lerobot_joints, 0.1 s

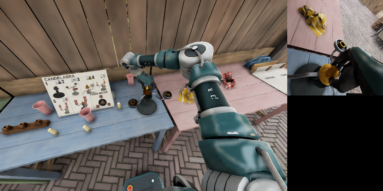R joints 102 20 -117 70 -85 107 -22, 590 -164 211, 1 0 -100, -40 -92 -1, 25, tips 13 28 124, 21 69 125, 4 67 124, -13 64 121, -27 67 109. Torso joints 759. Base. Camera 131 -21 659, 66 -17 -74, -25 -97 0
{"j1.pos": 101.8, "j2.pos": 20.1, "j3.pos": -117.1, "j4.pos": 70.3, "j5.pos": -84.9, "j6.pos": 106.7, "j7.pos": -21.5, "grip.pos": 26, "thumb_x.pos": 12.5, "thumb_y.pos": 28.1, "thumb_z.pos": 123.6, "index_x.pos": 20.9, "index_y.pos": 68.6, "index_z.pos": 125.0, "middle_x.pos": 3.9, "middle_y.pos": 67.1, "middle_z.pos": 124.3, "ring_x.pos": -12.9, "ring_y.pos": 64.0, "ring_z.pos": 121.2, "little_x.pos": -27.2, "little_y.pos": 66.5, "little_z.pos": 109.2, "t1.pos": 758.8, "forward.pos": 0.0, "left.pos": 0.0, "turn_left.pos": 0.0}

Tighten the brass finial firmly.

{"j1.pos": 97.9, "j2.pos": 17.1, "j3.pos": -115.2, "j4.pos": 54.3, "j5.pos": -71.8, "j6.pos": 112.3, "j7.pos": -2.5, "grip.pos": 10, "thumb_x.pos": 19.0, "thumb_y.pos": 44.0, "thumb_z.pos": 119.6, "index_x.pos": 20.2, "index_y.pos": 58.1, "index_z.pos": 122.3, "middle_x.pos": 4.1, "middle_y.pos": 65.2, "middle_z.pos": 123.7, "ring_x.pos": -12.9, "ring_y.pos": 64.4, "ring_z.pos": 121.2, "little_x.pos": -27.1, "little_y.pos": 66.4, "little_z.pos": 109.2, "t1.pos": 760.3, "forward.pos": 0.1, "left.pos": 0.1, "turn_left.pos": 0.0}
